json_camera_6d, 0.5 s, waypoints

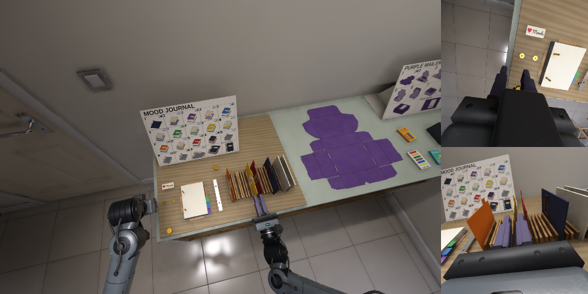R 159 217 770, -21 -86 46, 98 -19 10, 13. L -279 232 716, -5 23 97, 98 -19 10, 30. Base. Head 0 62. Camera 1688, 0 -47 -88
{"right": {"position": [0.159, 0.217, 0.770], "rotation": [-0.003, -0.468, -0.884, 0.977, -0.191, 0.098], "gripper": 0.013}, "left": {"position": [-0.279, 0.232, 0.716], "rotation": [-0.204, -0.955, 0.217, 0.978, -0.187, 0.096], "gripper": 0.030}, "base": [0.000, 0.000, 0.000], "head": [-0.002, 1.084]}

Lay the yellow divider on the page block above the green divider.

{"right": {"position": [0.154, 0.199, 0.780], "rotation": [-0.002, -0.467, -0.884, 0.977, -0.190, 0.098], "gripper": 0.013}, "left": {"position": [-0.279, 0.232, 0.716], "rotation": [-0.204, -0.955, 0.217, 0.978, -0.187, 0.096], "gripper": 0.030}, "base": [0.000, 0.000, 0.000], "head": [-0.001, 1.084]}
